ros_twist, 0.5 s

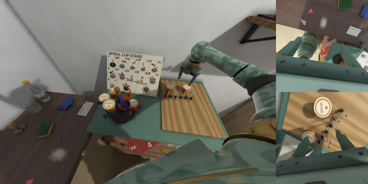R 460 -503 154, 0 1 -100, -96 -27 0, 76. L 361 387 347, 0 0 -100, 89 -45 0, 110. Base. Camera 125 -28 576, 62 -24 -75, -36 -93 0

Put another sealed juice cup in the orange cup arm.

right_twist: {linear: {x: 0.000, y: -0.114, z: -0.097}, angular: {x: 0.00, y: 0.00, z: 0.00}}
right_gripper: {position: 0.076}
left_twist: {linear: {x: 0.000, y: 0.000, z: 0.000}, angular: {x: 0.00, y: 0.00, z: 0.00}}
left_gripper: {position: 0.110}
cmd_vel: {linear: {x: 0.000, y: 0.000}, angular: {z: 0.000}}
